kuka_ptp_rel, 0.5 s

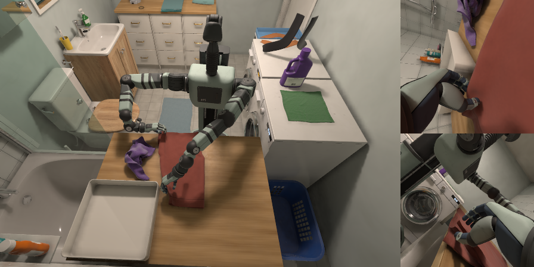R joints 116 86 48 106 52 -69 -158, 302 -275 855, -12 59 -80, -15 78 60, 28, tips 13 19 104, 18 60 105, 3 60 105, -10 60 102. L joints 98 -16 58 35 29 -18 -96, 660 -142 858, 38 8 -92, -31 95 -4, 25, tips 13 -21 105, 18 -58 105, 3 -59 105, -11 -58 102. Torso joints 640. Base. Camera 973 63 1821, -58 -8 -81, -14 99 0

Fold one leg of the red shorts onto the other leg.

R: PTP_REL {A1 1.13, A2 0.15, A3 0.18, A4 -0.85, A5 2.94, A6 -0.84, A7 -1.80}
R: GRIP(28.7)
L: PTP_REL {A1 0.95, A2 0.00, A3 0.15, A4 0.26, A5 0.45, A6 -0.45, A7 0.38}
